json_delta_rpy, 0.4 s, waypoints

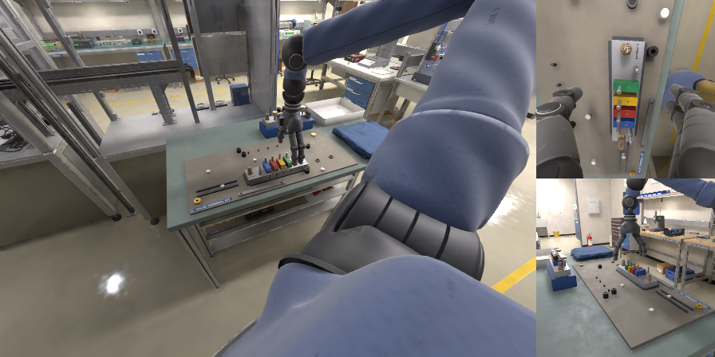R 482 -618 123, 0 0 -100, -89 45 0, 144, tips 0 -84 177, 15 83 179, -15 83 179. Base. Head -48 44. Camera 108 -70 586, 48 -53 -70, -74 -67 0

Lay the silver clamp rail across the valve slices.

{"arm": {"position": {"x": 5.0, "y": 33.8, "z": 13.5}, "rotation": {"roll": 0.0, "pitch": 0.0, "yaw": 0.5}, "grip": 0.76, "thumb": {"thumb_x": 0.0, "thumb_y": 12.3, "thumb_z": -0.3}, "index": {"index_x": 0.0, "index_y": -17.7, "index_z": -0.9}, "middle": {"middle_x": 0.0, "middle_y": -18.3, "middle_z": -0.9}}, "base": {"forward": -0.1, "left": 0.0, "turn_left": 0.0}, "head": {"pan": 0.1, "tilt": 0.0}}
